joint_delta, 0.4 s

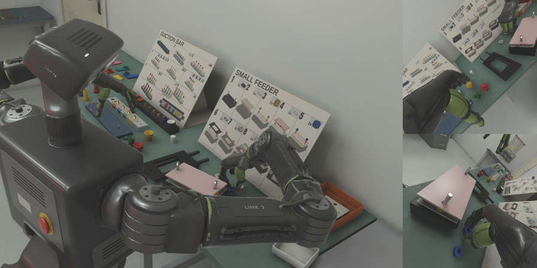R joints 78 38 -83 89 107 -62 -47, 484 -77 827, 0 1 -100, -1 100 1, 13, tips 15 32 125, 24 60 125, 6 61 126, -10 40 61, -21 39 55. L joints 98 91 -80 126 94 -69 11, 380 329 966, 0 0 -100, -90 43 0, 96, tips 15 9 124, 21 -103 125, 4 -102 125, -12 -103 122, -28 -102 104. Torso joints 320. Base. Camera -315 -624 1563, 66 56 -50, 67 -74 5

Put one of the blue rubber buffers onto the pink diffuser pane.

R581506522543516459608487t500509498i499497499m500495498r500501497l500501497 L499501498501499503500499t500500500r500500500l500499500 T501 B500500500
